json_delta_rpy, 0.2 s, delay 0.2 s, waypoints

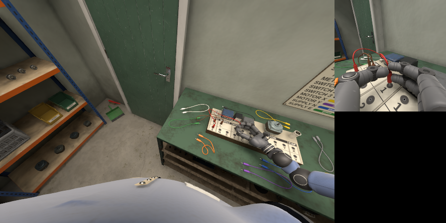R 612 -394 99, 79 59 -13, 58 -80 -11, 1, tips 0 -15 159, 15 4 160, -15 13 161. Base. Camera 127 5 754, 61 12 -79, 19 -98 -1

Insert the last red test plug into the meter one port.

{"arm": {"position": {"x": 3.5, "y": 2.7, "z": -8.0}, "rotation": {"roll": 0.2, "pitch": 0.9, "yaw": -0.1}, "grip": 0.00, "thumb": {"thumb_x": 0.0, "thumb_y": 4.0, "thumb_z": -2.1}, "index": {"index_x": 0.0, "index_y": -2.2, "index_z": -1.3}, "middle": {"middle_x": 0.0, "middle_y": -4.2, "middle_z": -2.2}}}
